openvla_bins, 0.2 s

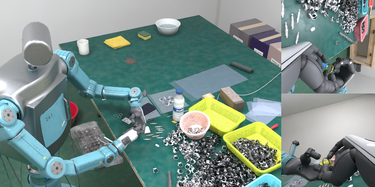R -22 169 1839, 34 -39 86, 80 -36 -48, 9, tips 18 30 107, 18 62 108, 6 44 65. L -29 171 1832, -35 41 -84, -50 -84 -21, 21, tips 17 -22 107, 17 -71 108, 6 -44 74. Camera 1311, -1 -82 -57

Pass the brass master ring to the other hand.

128 128 128 128 128 128 0 128 128 128 128 128 128 128 128 128 128 129 127 128 128 128 55 128 128 128 128 128 128 128 128 128
